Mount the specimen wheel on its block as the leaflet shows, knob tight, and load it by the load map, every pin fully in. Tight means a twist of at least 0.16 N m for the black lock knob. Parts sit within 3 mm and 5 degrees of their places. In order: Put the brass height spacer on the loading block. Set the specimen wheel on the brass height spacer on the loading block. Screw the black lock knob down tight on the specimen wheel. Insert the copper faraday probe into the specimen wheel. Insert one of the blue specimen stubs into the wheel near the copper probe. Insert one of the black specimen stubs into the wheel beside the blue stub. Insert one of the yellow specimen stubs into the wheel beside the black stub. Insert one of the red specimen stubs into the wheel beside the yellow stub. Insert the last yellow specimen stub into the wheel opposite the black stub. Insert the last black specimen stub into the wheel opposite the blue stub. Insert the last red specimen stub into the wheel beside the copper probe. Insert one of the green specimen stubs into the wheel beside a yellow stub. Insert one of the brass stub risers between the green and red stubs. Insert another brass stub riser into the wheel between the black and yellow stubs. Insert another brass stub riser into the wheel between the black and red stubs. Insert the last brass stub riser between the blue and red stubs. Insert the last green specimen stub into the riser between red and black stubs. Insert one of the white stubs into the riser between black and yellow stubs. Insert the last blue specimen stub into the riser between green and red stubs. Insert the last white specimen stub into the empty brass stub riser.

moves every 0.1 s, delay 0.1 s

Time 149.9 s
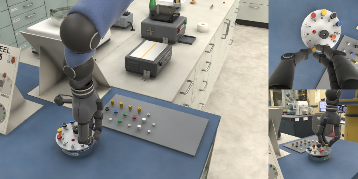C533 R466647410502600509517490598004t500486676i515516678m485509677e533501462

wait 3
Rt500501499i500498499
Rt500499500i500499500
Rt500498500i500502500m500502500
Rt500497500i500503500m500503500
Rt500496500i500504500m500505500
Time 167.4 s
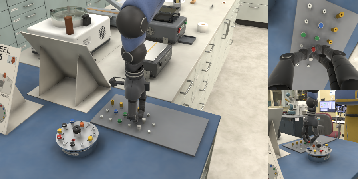C533 R500657449503600509524491597006t500484676i515515678m485509677e553509509

Rt500502499
hold
hold
R501495499
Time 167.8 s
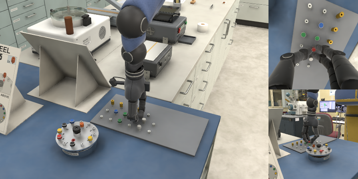C533 R500657449503600509524491597005t500485676i515515679m485509677e553509509

R501490499
R501484499
R499481498
R490476494500501500500
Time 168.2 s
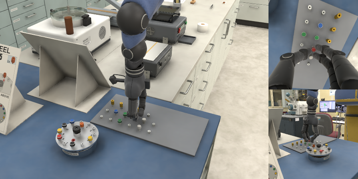C533 R500654449502600509524491597005t500484676i515515678m485509677e554507510

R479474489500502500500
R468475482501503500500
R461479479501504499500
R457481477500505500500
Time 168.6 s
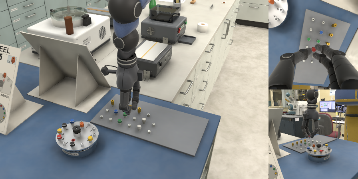C533 R492644445502600509526491596005t500484676i515515678m485509677e551502505

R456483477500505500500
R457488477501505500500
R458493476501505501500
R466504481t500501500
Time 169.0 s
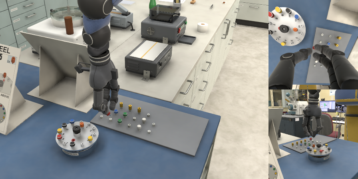C533 R473638436504600509533490594002t500486676i515512678m485509677e543501490

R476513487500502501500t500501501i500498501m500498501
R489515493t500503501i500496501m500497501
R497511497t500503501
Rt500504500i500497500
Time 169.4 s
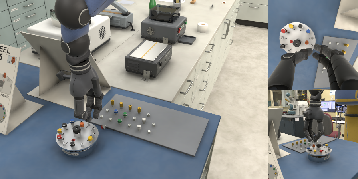C533 R462642430505600509537490592000t500487676i515510678m485508678e538507479

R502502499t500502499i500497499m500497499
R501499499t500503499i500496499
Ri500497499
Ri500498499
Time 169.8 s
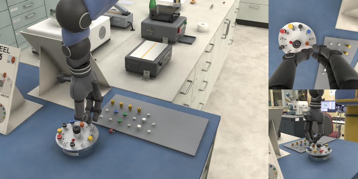C533 R462643430504600509537490593000t500491676i515506678m485506678e538508479

Rt500500499i500501499m500501499
R501499499t500493500i500509500m500509500
Rt500487501i500515501m500515501
Rt500486501i500515501m500515501
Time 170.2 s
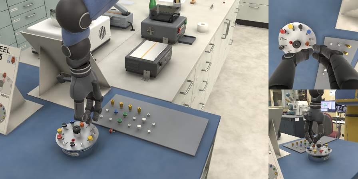C533 R462644430504600509537490593000t500487676i515510677m485510677e538508479

hold
Rt500496500
hold
hold
hold
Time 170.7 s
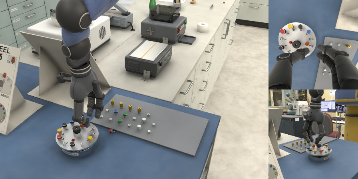C533 R462644430504600509537490593024t500476677i515522678m485522678e538508479

hold
hold
R501499499
R502499499
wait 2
R500495499
R501490499
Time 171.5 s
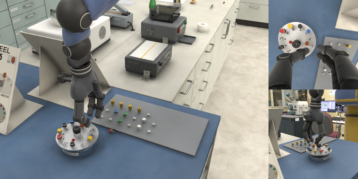C533 R463644430504600509537490593024t500476677i515522678m485522678e538508479

R504486500500496501500
R508485501499491501500
R512488503498483500500
R514492504497476500500
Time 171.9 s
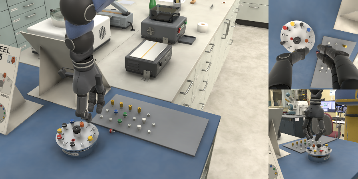C533 R465638431502600508528492596024t500476677i515522678m485522678e539504482

R515495505496473500500
R515496504496472500500
R516497504496472500500
R516499504496474499500
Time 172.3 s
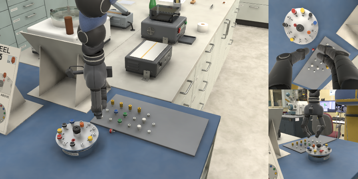C533 R471637433500600504488496599024t500476677i515522678m485522678e543497490

R513500504497482499500
R510501501498490499500
R506501500500496500500
R502500499500499500500
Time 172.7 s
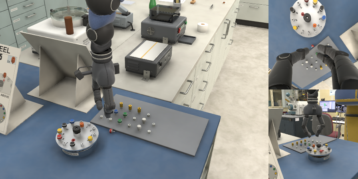C533 R476638434500600500466500594024t500476677i515522678m485522678e546494495

R501499499
hold
Ri500501500
Rt500490503i500510503m500510503
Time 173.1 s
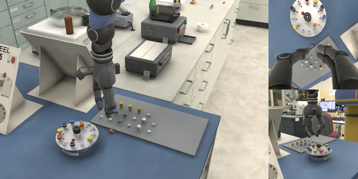C533 R476638435500600500465500594024t500476677i515523678m485522678e546494495

Rt500473506i500532506m500532506
Rt500447503i500547503m500547503
Rt500445497i500555496m500555496
Rt500464495
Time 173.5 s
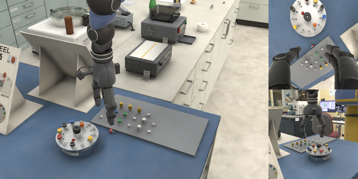C533 R476638435500600500465500594102t500436683i515561684m485560684e546494495

Rt500483495i500521495m500521495
Rt500492497
hold
Rt500503500i500496500m500496500
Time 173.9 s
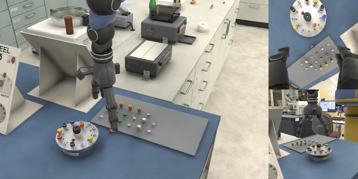C533 R476638435500600500465500594152t500409677i515590678m485590678e546494495

Rt500512500i500488500m500489500
Rt500512500m500489500
Rt500510499i500490499m500490499
Rt500507499i500490499m500490499
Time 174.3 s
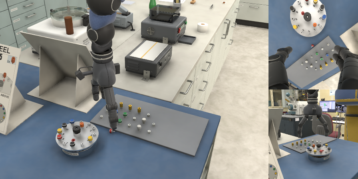C533 R476638435500600500465500594136t500420677i515578679m485578679e546494495

Rt500506500i500489500m500489500
Rt500506500i500488500m500488500
Rt500507500i500488500m500488500
Rt500508500i500488500m500488500
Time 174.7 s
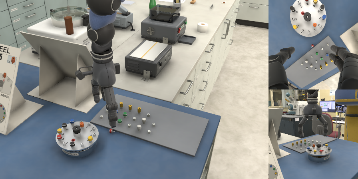C533 R476638435500600500465500594114t500428677i515564678m485564678e546494495

Rt500508500i500488500m500488500
Rt500508500i500488500m500488500
Rt500509500i500488495m500488495
Rt500509500i500488489m500488489
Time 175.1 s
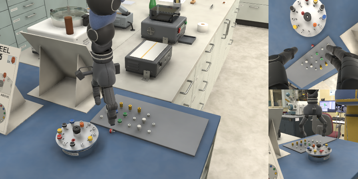C533 R476638435500600500465500594089t500438677i515549678m485549678e546494495

Rt500510500i500487483m500487483
Rt500510499i500489487m500489487
Rt500511492i500490493m500490493
Rt500512487i500490498m500490498
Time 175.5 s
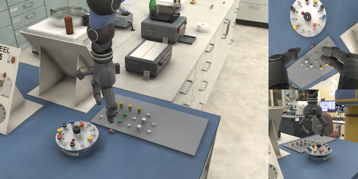C533 R476638435500600500465500594056t500453675i515531660m485531660e546494495

Rt500512484i500495500m500495500
Rt500511489i500495500m500495500
Rt500509495i500496500m500496500
Rt500507499i500497500m500497500
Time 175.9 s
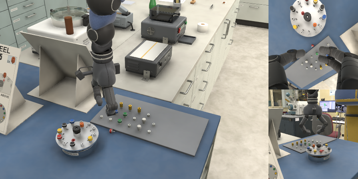C533 R476638435500600500465500594034t500468659i515524660m485524660e546494495

Rt500505500
Rt500506500
Rt500504499i500499499m500499499
Rt500503500i500499500m500499500
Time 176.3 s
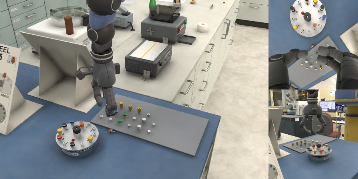C533 R476638435500600500465500594025t500475658i515522660m485522660e546494495

Rt500500499
Rt500499500i500500501m500500501
Rt500500501
Rt500501501
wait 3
R501503499
R501509499
R501518499
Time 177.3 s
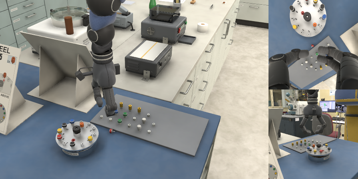C533 R476639435500600500465500594024t500476659i515522661m485522661e546495495

R500525498
R500528498
R501528499
R501520499
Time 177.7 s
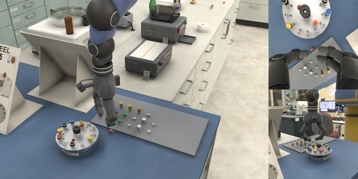C533 R476650435500600500465500594024t500476659i515522661m485522661e545502494

R501512499
R501505499
hold
hold
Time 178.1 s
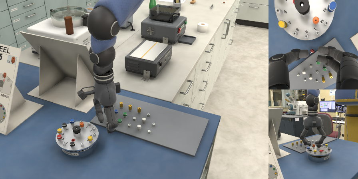C533 R476655435500600500465500594024t500476659i515522661m485522661e544507493

hold
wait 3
R501502498505500499500t500501499i500498499m500498499
R501505497509501499500t500503498i500497498m500497498
R501508496513502499500t500501499i500499499m500499499
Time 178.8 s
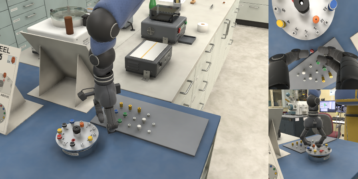C533 R476657435501600506466495594021t500477658i515521660m485521660e542507488

R502509497514502498500t500502499i500498499m500498499
R502510497512501498500
R501511498509501499500
R502510499t500499501i500501501m500501501
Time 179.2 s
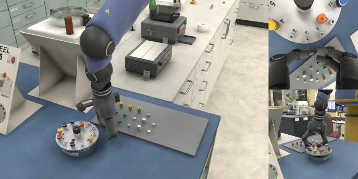C533 R476661434503598520468482593018t500479657i515520659m485520659e537509476

R501508500
R501504499
Rt500500501
hold
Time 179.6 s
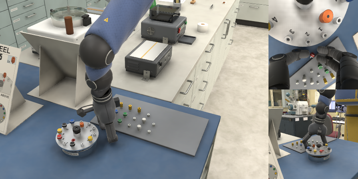C533 R476664435504597523468480593020t500478658i515520660m485520660e536512473

hold
hold
hold
Rt500504500i500496500m500496500
Rt500505500i500495500m500495500
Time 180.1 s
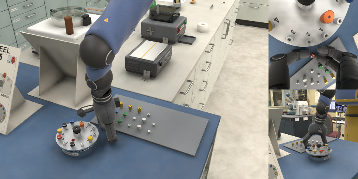C533 R476664434503597523468480592018t500479659i515520660m485520660e536512472

Ri500495500m500495500
Rt500503500i500495500m500495500
Rt500503500i500495500m500495500
Rt500503500i500495500m500495500
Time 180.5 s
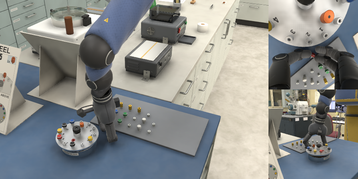C533 R476664434503597523468479592008t500484659i515514660m485514660e536512472

Rt500499500i500495500m500499500
Ri500495500m500500499
Rt500502499i500500499m500498499
hold
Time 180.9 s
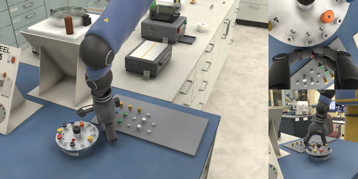C533 R476664434504597523468479592005t500483659i515508660m485513660e536512472

Ri500502500
hold
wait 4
R500498496
R500498492
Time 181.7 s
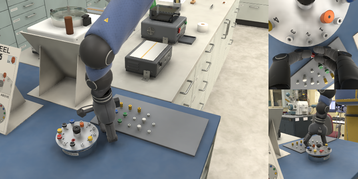C533 R476664434504597523468479592005t500484659i515510660m485514660e536512472

R500498489
R501498488
R501498487
R501499487
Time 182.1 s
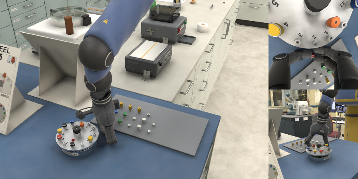C533 R476664431503597523468480592005t500484659i515510660m485514661e535512470

R500500489
R500500492
R500499495
R501499497
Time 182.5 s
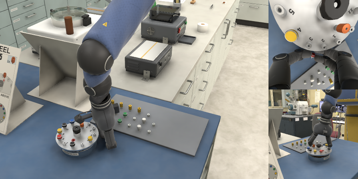C533 R476664427504597523468479592005t500484659i515510660m485514661e534513467

hold
hold
hold
hold
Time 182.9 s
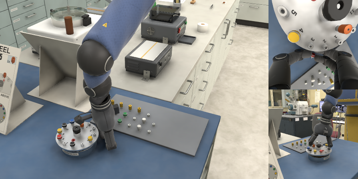C533 R476664426503597523468479592005t500485659i515510660m485514661e534513467

hold
R501495499499500506500
R502492499497500510500e507496527
R502489500497500508500e508500527
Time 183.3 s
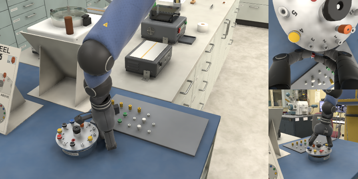C533 R476664426501597522468479593005t500485659i515510660m485514661e535512468

R502488499e504504516
R500484499500500501500e502498508
R500482498500502500500
R500483498500508500500
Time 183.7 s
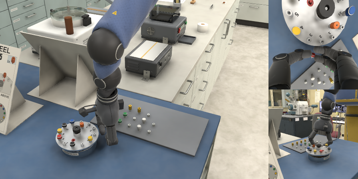C533 R476659426494598520470479593005t500485659i515510660m485514661e537511477

R500488498500515500500
R500491499499521500500
R500493500499525500500
R500493499499527500500
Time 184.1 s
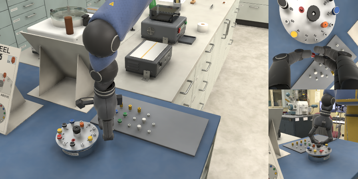C533 R476654426497598520489480597005t500485659i515510660m485514661e538510478

R500493499500527499500
R500493499500527499500
R500493499499527500500e499504498
R500494499499527501500e500498498
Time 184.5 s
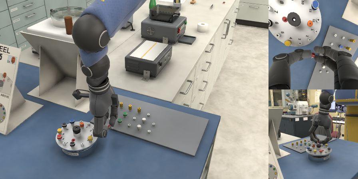C533 R476651426505598518527481594005t500485659i515510660m485514661e538514478

R500493499499526501500e500500500
R500493499500526500500e500502500
R500494500500526500500e498497500
R500494500499527500500e499498501
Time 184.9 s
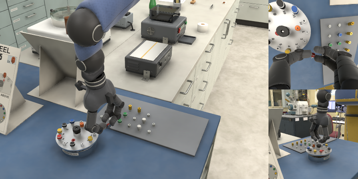C533 R476649426511599513562483577005t500485659i515510660m485514661e538513479

R498491500499527501500e501503506
R500495499499527501500
R500495499500526501500e503506506
R499493500500526501500e500498504
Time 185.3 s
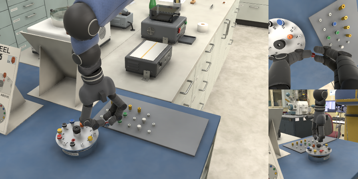C533 R476647426514599507587484547005t500485659i515510660m485514661e539514482

R499493499500526501500e502501506
R500494499500527501500e504508510
R500494499500527501500e505510511
R500495500500527501500
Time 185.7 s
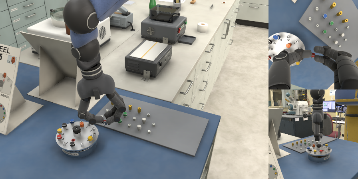C533 R475644426514599502598486511005t500485659i515510660m485514661e541513486

R499495500500526501500e504504509
R499494499500526501500e503497507
R499493498500526501500e504499508
R499494499500527501500
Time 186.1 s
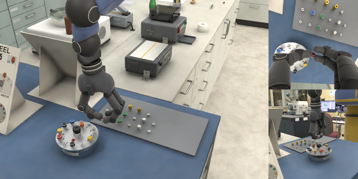C533 R474642426512599496594487468005t500485659i515510660m485514661e543514492

R499496499500527501500
R499495499501527501500
R499495499501526501500
R498495499501527501500e503504506
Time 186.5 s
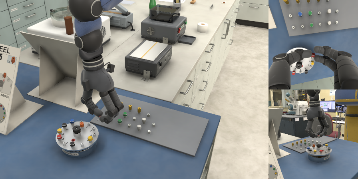C533 R474641426509599493577489437005t500485659i515510660m485514661e545517496

R498495499501527501500e501494503
R497495499501526501500e500497502
R497495499501526500500e501504502
R497496499501527500500
